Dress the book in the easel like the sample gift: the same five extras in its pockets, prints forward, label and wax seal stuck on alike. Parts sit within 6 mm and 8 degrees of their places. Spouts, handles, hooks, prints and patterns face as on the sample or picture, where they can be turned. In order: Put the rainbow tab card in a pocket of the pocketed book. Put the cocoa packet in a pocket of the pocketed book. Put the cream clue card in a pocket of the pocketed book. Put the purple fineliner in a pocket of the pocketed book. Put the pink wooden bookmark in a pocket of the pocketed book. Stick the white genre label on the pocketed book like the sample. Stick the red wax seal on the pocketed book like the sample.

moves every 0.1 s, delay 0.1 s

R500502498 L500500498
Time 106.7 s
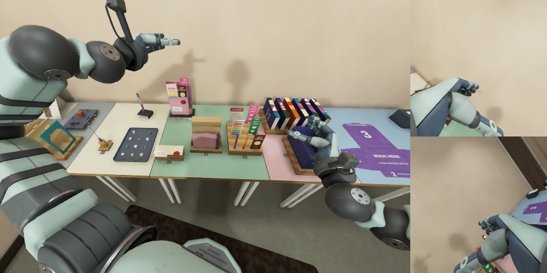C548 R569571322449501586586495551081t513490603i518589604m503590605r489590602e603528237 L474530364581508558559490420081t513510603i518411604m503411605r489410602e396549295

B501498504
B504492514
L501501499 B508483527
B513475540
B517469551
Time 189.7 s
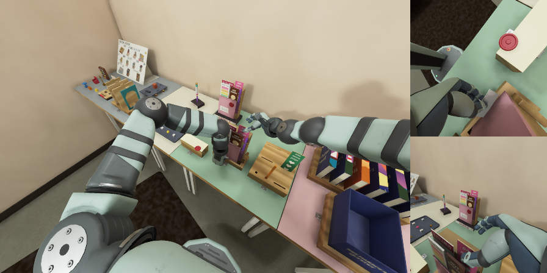C548 R543601354443575534547496588050t512508604i520570605m505571605r491534555e580528261 L520653351542569558541428556000t514462603i517453604m503455604r491457591e461564326

Lt502491496r500497502
Lt502490496r500497502
Lr500496502
hold
Lr499496502
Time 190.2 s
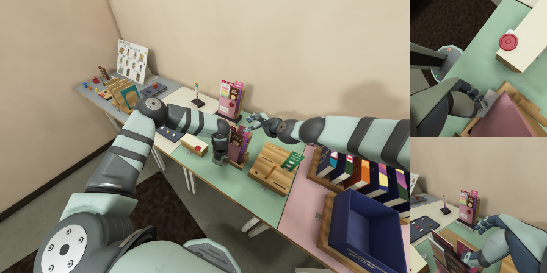C548 R543601354443575534547496588050t512508604i520570605m505571605r491534555e580528261 L520653351542569558541428556000t514462603i517453604m503455604r491452595e461564326

hold
hold
L499499498502502501500
L498497498504504502500
L498495498505504502500
L498494498506505502500
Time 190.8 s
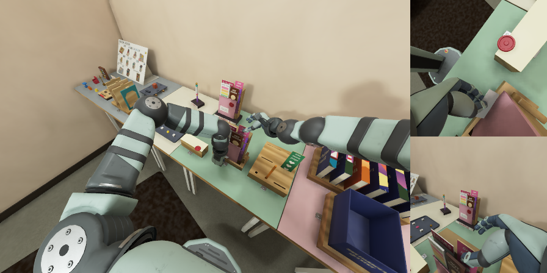C548 R543601354443575534547496588050t512508604i520570605m505571605r491534555e580528261 L519652351543568559544427551000t514462603i517453604m503455604r490449596e461563326

L499496498505504502500
L499498498504503502500
hold
hold
hold
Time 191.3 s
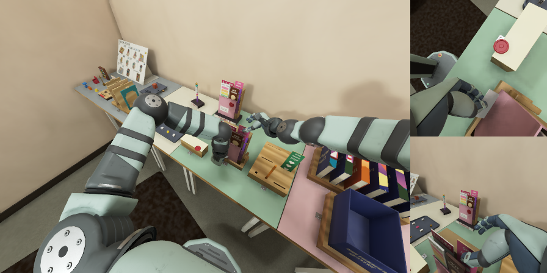C548 R543601354443575534547496588050t512508604i520570605m505571605r491534555e580528261 L519650350545565562549425544000t514462603i517453604m503455604r490449596e462561326

L500500499t501495498r500498501
Lt501493497
Lt501491496
Lr500499501
hold
Lr500499501
Lr500499501
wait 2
L501501501503500500500
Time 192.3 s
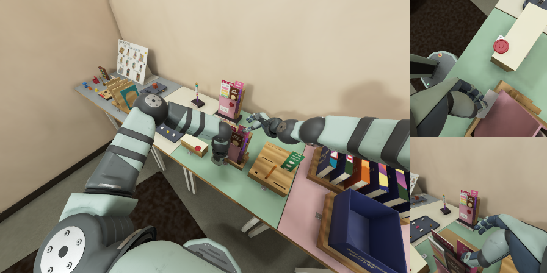C548 R543601354443575534547496588050t512508604i520570605m505571605r491534555e580528261 L519650350545565562549425544000t514462603i517453604m503455604r490445599e462561326

L502501502507500498500
L502501501510500496500
L500502501511499494500
L500502500511499492500
L500502500512500492500
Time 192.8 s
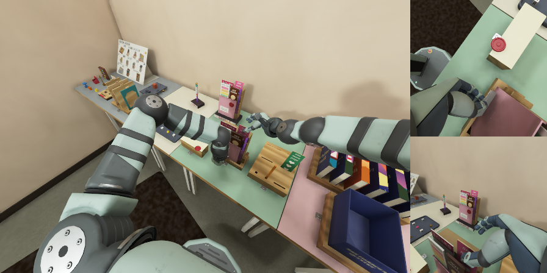C548 R543601354443575534547496588050t512508604i520570605m505571605r491534555e580528261 L520650352548554570544417534000t514462603i517453604m503455604r490445599e462562326

L500502500512500492500
L500502499512500492500
L500502499512500492500
L500503500511500492500
L500503500511500492500
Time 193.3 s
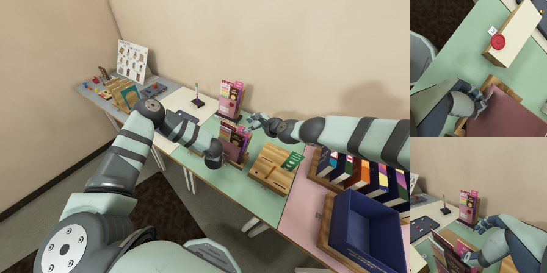C548 R543601354443575534547496588050t512508604i520570605m505571605r491534555e580528261 L520650352554529579531406514000t514462603i517453604m503455604r490445599e459566327

L500503499512499492500
L501503499512499492500
L501503500512500492500
L501503500511500492500
L500502499510500493500
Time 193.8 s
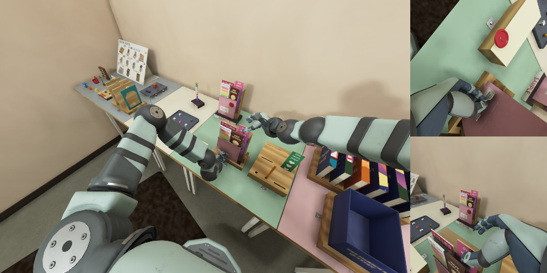C548 R543601354443575534547496588050t512508604i520570605m505571605r491534555e580528261 L521651353556503583516401493000t514462603i517453604m503455604r490445599e459572327

L500502499508500495500
L501501500506500496500
hold
Lt500496498m500502499r500499501
Lt500494497
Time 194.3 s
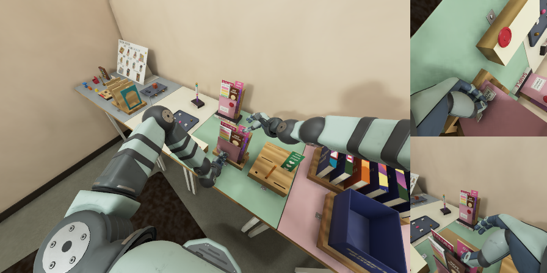C548 R543601354443575534547496588050t512508604i520570605m505571605r491534555e580528261 L521651353555487583507402480000t514462603i517453604m503455604r490445599e465572327

Lt501491496r500499501
Lt501491496r500501501
hold
hold
Lm500501500r500499501
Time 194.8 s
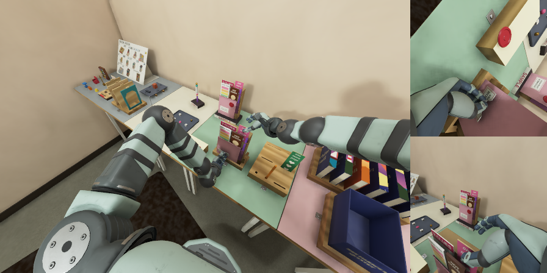C548 R543601354443575534547496588050t512508604i520570605m505571605r491534555e580528261 L521651353555487583507402480000t514463603i517453604m503455604r490445600e465571327

Lt500492497
hold
hold
hold
hold
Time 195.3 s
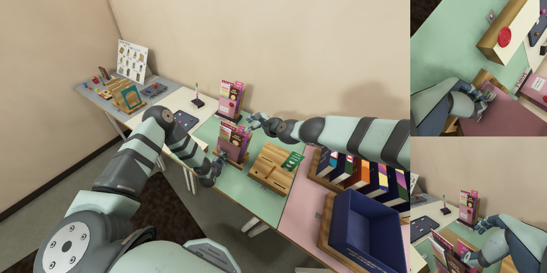C548 R543601354443575534547496588050t512508604i520570605m505571605r491534555e580528261 L521651353555487583507402480000t513463603i517453604m503455604r490444601e465571327

hold
L500502499503498498500
L501502499506497497500
L501502499506497496500
L501502499505498497500
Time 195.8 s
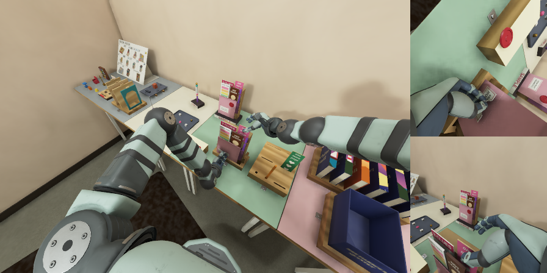C548 R543601354443575534547496588050t512508604i520570605m505571605r491534555e580528261 L521651353553483583505403476000t513463603i517453604m503455604r490444601e466574326

L502501500503499498500
L502501501
L502501502
L502500503t500493497r500499501
Lt500491496
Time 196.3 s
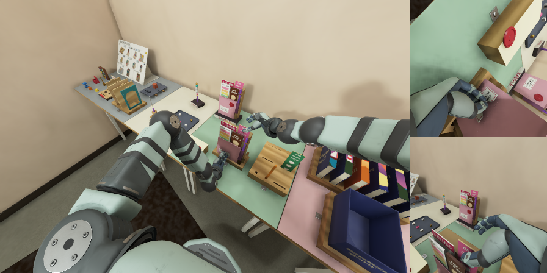C548 R543601354443575534547496588050t512508604i520570605m505571605r491534555e580528262 L522651353550477583502404472000t513463603i517453604m503455604r490445601e469576326

L502500502i500502499
hold
Lt500490495r500497501
Li500503499
L502500503500500500500
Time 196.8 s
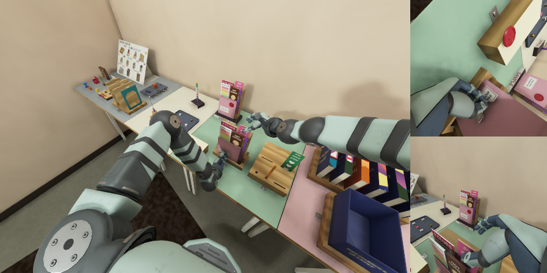C548 R543601354443575534547496588050t512508604i520570605m505571605r491534555e580528262 L522651354551477583502404472000t513463603i517453604m503456603r490445601e469575326

L503500504499501501500
L503499505499502501500t499494498r500499501
L503499506499502501500t499495499r500498501
Lt499496499
Lt499495499r500497501
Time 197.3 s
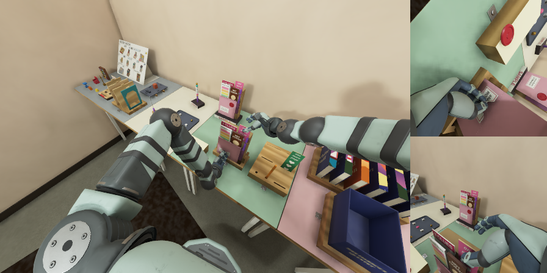C548 R544601355443575534547496588050t512508604i520570605m505571605r491534555e580528262 L522651354554480582503403475000t513464603i518454603m503456603r490446600e470573326

Lt499493498i500501500r500496501
Lt499491497
Lt500503500r500498501
Lt501503500
Lt502502500
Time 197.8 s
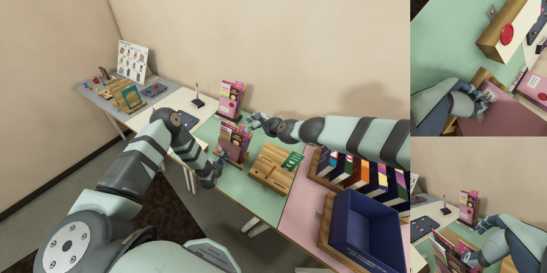C548 R544601355443575534547496588050t512508604i520570605m505571605r491534555e580528262 L522651354554481582503403475000t513465604i518454603m503456603r490446600e470573326

Lt502503499i500499500
Lt502503500r500496501
Lt501505500
Lt500508501
hold
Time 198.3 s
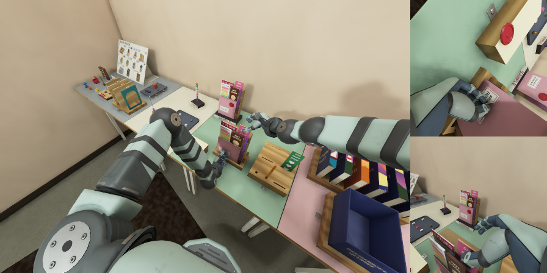C548 R543601354443575534547496588050t512508604i520570605m505571605r491534555e580528262 L522651354554481582504403475002t515471604i518455602m503457603r490447599e470573326

hold
hold
Lt499506500i500501500m500501500r500498501
Lt500507501i500501500m500501500
Lt499506500i500500499m500499500r499498501
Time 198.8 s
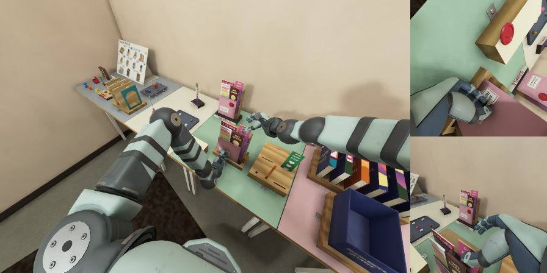C548 R543601354443575534547496588050t512508604i520570605m505571605r491534555e580528262 L522651354554481582504403475009t514478605i517456602m503458602r490447599e470573326

Lt499506500i500499500m500499500r499499501
hold
Lt500502500
Lr500499501
Lr501499501
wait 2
L500499504
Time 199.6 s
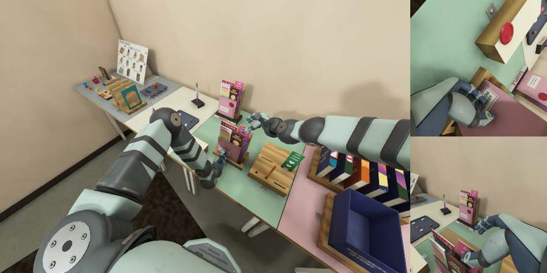C548 R543601354443575534547496588050t512508604i520570605m505571605r491534555e580528262 L522651354554481582504403475015t514485605i517456602m503458602r490447599e470573326

L498499505r500498501
L497499506r500497501
L496499506m500500501r499496501
L495499506m500500501
L496500506m500499500
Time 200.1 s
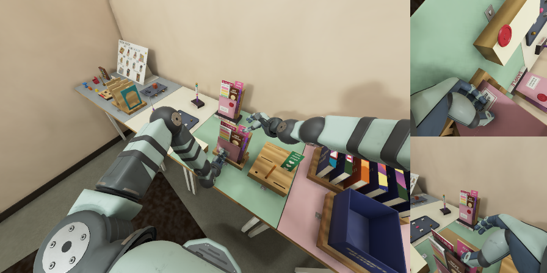C548 R543601354443575534547496588050t512508604i520570605m505571605r491534555e580528262 L521651356554480582503403475015t514485605i517456602m503459602r490447598e470571326

L498500504m500499500r499497501
Lr500498501
hold
Lr501499501
Lt499506500i500497501m500496502r501502500
Li499498500
Lr500501500
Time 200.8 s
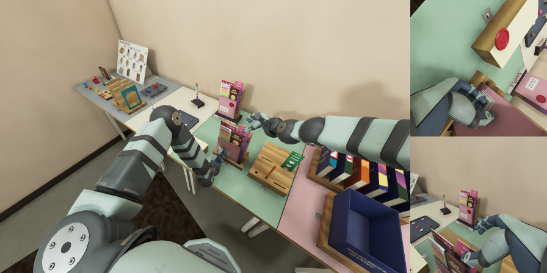C548 R543601354443575534547496588050t512508604i520570605m505571605r491534555e580528262 L520651356554480582503403475016t514486605i517457602m503458602r490448598e471570326

L500500502t499503500i500498500m500496502
Lt499502500i500497501
Lt499502500i501496501
L500500502500500500500i501496502m499496502
hold
Li501496502
Lm499496502
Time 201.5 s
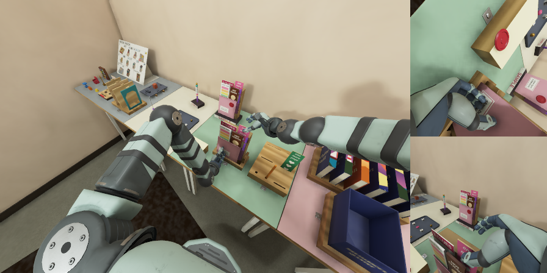C548 R543601354443575534547496588050t512508604i520570605m505571605r491534555e580528262 L520651357554480582503403475024t512492605i518455602m503457602r490449598e471570326

Li500496502m500496502
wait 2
L499500503498500498500i499496501m500496502
L498501505496500495500
L497501506496500493500m500496502
L497501507496500493500i500496502e501493499
L498502507497500495500i501496502e496497501
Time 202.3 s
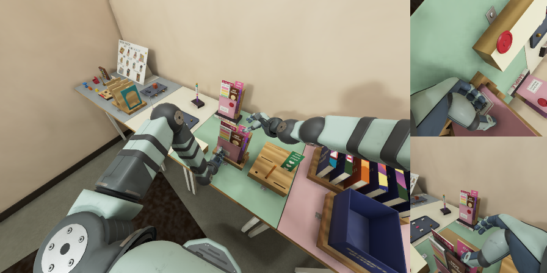C548 R543601354443575534547496588050t512508604i520570605m505571605r491534555e580528262 L518651358553481583497402479024t512492605i516454601m504457601r490449598e473568325

L498504506m500496502e494502502
L501506504500499499500i501496502
L503507502
L507505499500500500500i501496502m499496502r500499501
L512503496r500498501
